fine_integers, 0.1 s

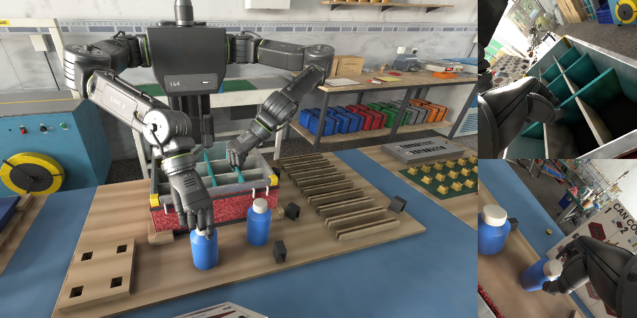R 699 -60 125, 0 1 -100, 97 26 0, 31, tips 13 9 105, 13 69 105, 5 36 62, -8 34 56, -18 33 50. L 497 68 110, 1 -8 -100, -7 99 -8, 0, tips 13 -33 105, 14 -45 105, 6 -38 53, -9 -36 47, -17 -33 44. Base. Camera 1034 -86 482, -82 25 -52, 28 96 1
69861,-5973,12451,-19102,-24868,-45,3102,1269,917,10464,1274,6912,10535,507,3646,6209,-817,3405,5551,-1787,3281,5030,49750,6759,11042,-1125,31323,-1309,0,1323,-3303,10452,1365,-4545,10540,573,-3811,5282,-855,-3601,4717,-1732,-3326,4422,0,0,0

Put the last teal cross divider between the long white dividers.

69884,-5980,12459,-19105,-24868,-45,2270,1269,1517,10464,1274,6412,10535,505,3644,6215,-818,3405,5553,-1768,3282,5041,49773,6773,10965,-1129,31323,-1306,0,1223,-3303,10452,1365,-4445,10540,573,-3809,5266,-900,-3550,4687,-1732,-3326,4522,-9,-10,-1
